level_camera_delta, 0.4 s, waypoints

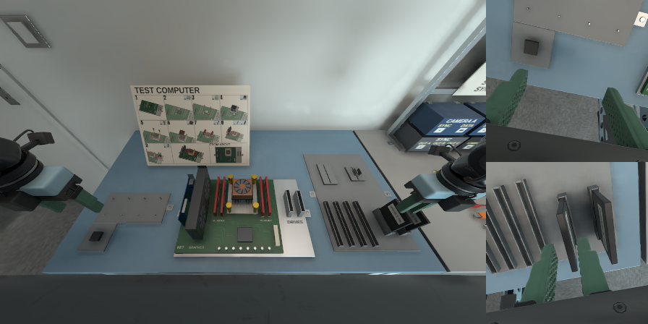R 437 405 182, 0 100 0, 100 0 -1, 22. L -375 345 158, 1 100 0, 100 -1 -1, 78. Base. Head 0 50. Camera 523, 0 77 64, 100 0 0

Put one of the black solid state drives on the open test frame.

R501525501500500500500 L500500500 B500500500 E500500
